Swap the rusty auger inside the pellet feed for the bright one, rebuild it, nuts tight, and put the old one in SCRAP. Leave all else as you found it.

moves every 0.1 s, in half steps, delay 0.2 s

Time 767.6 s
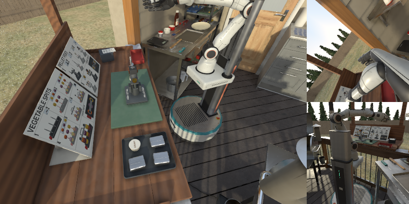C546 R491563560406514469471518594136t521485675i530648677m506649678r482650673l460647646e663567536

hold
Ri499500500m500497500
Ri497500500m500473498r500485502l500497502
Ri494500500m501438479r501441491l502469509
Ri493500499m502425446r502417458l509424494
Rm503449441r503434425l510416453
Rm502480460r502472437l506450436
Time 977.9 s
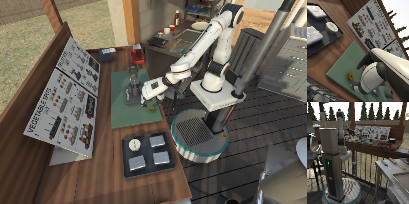C546 R499662402495597526402500480032t521529677i522604678m509561605r486557594l470555585e602558464

R507536502498500501500t500511500i500487500
R504530502t499510500i500489500
R503518503t500510500i500494500
Rt500503500i500495500
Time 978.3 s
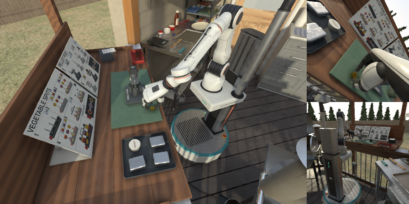C546 R500669402495597525402500480013t521541677i522590678m509561605r486557594l470555585e601559463

Rt501500500i500499500
Rt502505498i501493498m500501498r500500499l500500499
Rt502512496i502489496m500499495r500500496l501500496
Rt502516496i502486496m500500495
Rm500500495r500500496l501501496
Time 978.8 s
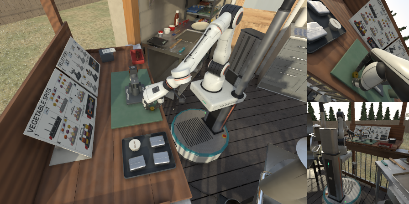C546 R500669402495597525402500479011t520542677i522586678m509562604r486557593l470555584e601559463

Rm500500495r500500496l501501496
Rm500500496r500500496
Rt503515496m500500496r500501496l500501497
Rm500500496r499501496l500501497
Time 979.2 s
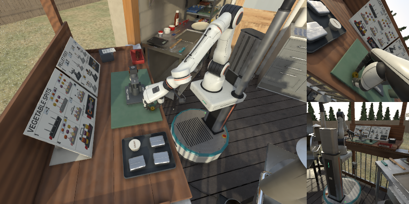C546 R500669402495597525402500479009t520543676i522585678m509562597r486557587l470556578e601559463

R498500504m500500496r499501496l500501497
R498478504m500500496r499501497l500501497
R500450503
R503418503t502514496i502489496m500501497r500502498l500501498
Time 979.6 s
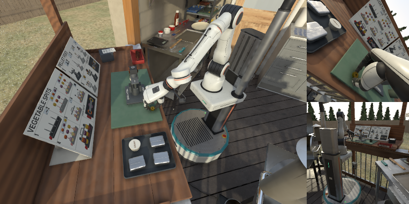C546 R500668402495597525402500480009t521543676i522586678m509562592r486558582l469558574e601558463

R503402503t501509498i501493498m500502498l500501499
R500398503t501510498i501491498r500502498
R500396503t501511497i501489497
R501398504t501513497i502487496
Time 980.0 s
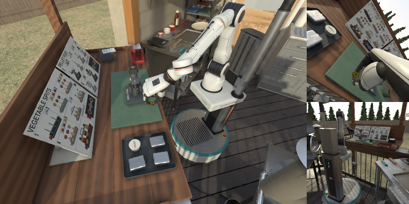C546 R500649402494597525402499479010t521544676i522587678m509564589r486560580l469559572e606557468

R498398504t501514496i502485495
R487400513
R472410523
R451436538
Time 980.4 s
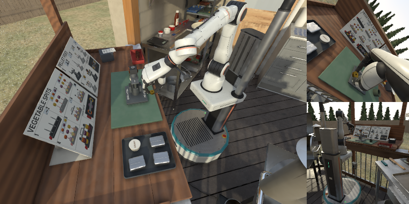C546 R499629402494597525402499479010t521544676i522586678m509564589r486561579l469559572e608556471

R431462552t501512497i502488496
R422486560t501510498i502490497
R422496560t501512497i502488496
R437508550t501514496i502487496
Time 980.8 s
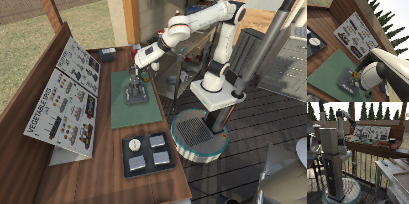C546 R487618411495597525402500479010t521544676i522586678m509564589r486561579l469559572e604557469

R457514536i502486496
R477510519
R495502507
hold
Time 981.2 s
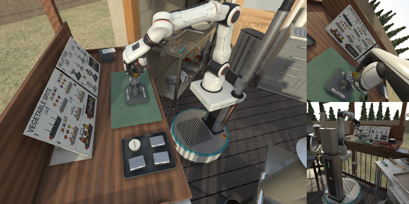C546 R475620420496597525402501479010t521544676i522586678m509564589r486561579l469559572e599558469

Rt500509498i501490497
Rt500505499i500494498
Rm500500501
Ri501494498r500500501
